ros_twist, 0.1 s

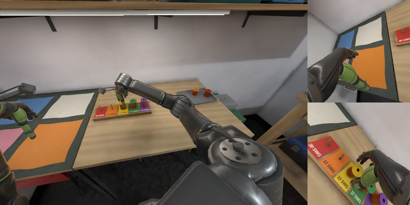R 624 -228 892, 0 0 -100, 99 -16 0, 62, tips 15 8 124, 24 86 125, 6 85 125, -10 40 66, -21 39 59. L 573 139 1009, 0 0 -100, -100 0 0, 96, tips 15 12 123, 21 -106 124, 4 -106 125, -13 -107 122, -28 -104 102. Base. Head -39 40. Camera 90 -55 1335, 59 -48 -65, -63 -78 0

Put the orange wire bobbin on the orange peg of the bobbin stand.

right_twist: {linear: {x: -0.002, y: -0.007, z: 0.074}, angular: {x: 0.00, y: 0.00, z: 0.00}}
right_gripper: {position: 0.063}
right_thumb: {thumb_x: 0.000, thumb_y: 0.000, thumb_z: 0.000}
right_index: {index_x: 0.000, index_y: 0.000, index_z: 0.000}
right_middle: {middle_x: 0.000, middle_y: 0.000, middle_z: 0.000}
right_ring: {ring_x: 0.000, ring_y: 0.000, ring_z: 0.000}
right_little: {little_x: 0.000, little_y: 0.000, little_z: 0.000}
left_twist: {linear: {x: 0.000, y: 0.000, z: 0.000}, angular: {x: 0.00, y: 0.00, z: 0.00}}
left_gripper: {position: 0.096}
left_thumb: {thumb_x: 0.000, thumb_y: 0.000, thumb_z: 0.000}
left_index: {index_x: 0.000, index_y: 0.000, index_z: 0.000}
left_middle: {middle_x: 0.000, middle_y: 0.000, middle_z: 0.000}
left_ring: {ring_x: 0.000, ring_y: 0.000, ring_z: 0.000}
left_little: {little_x: 0.000, little_y: 0.000, little_z: 0.000}
cmd_vel: {linear: {x: 0.000, y: 0.000}, angular: {z: 0.00}}
head: {pan: 0.00, tilt: 0.00}
